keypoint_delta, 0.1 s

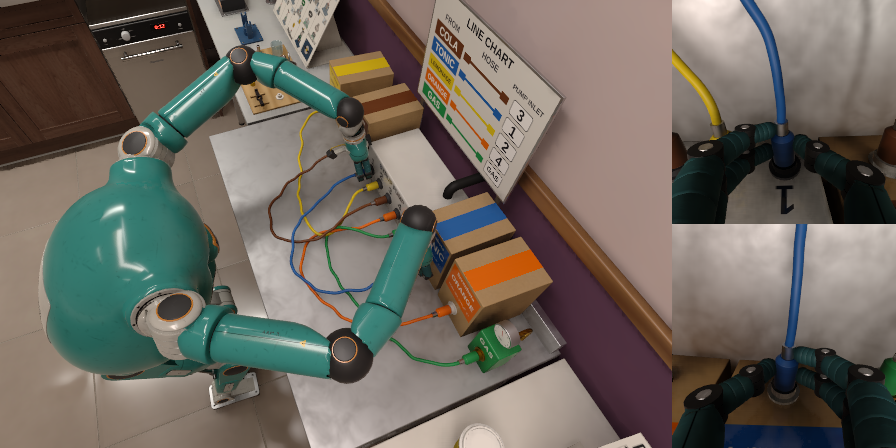R 203 938 492, 15 98 9, -49 -1 87, 15, tips 0 -15 144, 12 16 145, -12 17 147. L 76 937 804, 18 98 5, -28 0 96, 14, tips 0 16 145, 12 -15 146, -12 -16 147. Base. Camera 995, 0 83 55, 100 0 0

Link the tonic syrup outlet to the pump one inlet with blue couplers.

R497493500503501495499501503t500497500i500502500m500503500 L499494499499500505501500497t500503500i500497500m500497500 B500500500
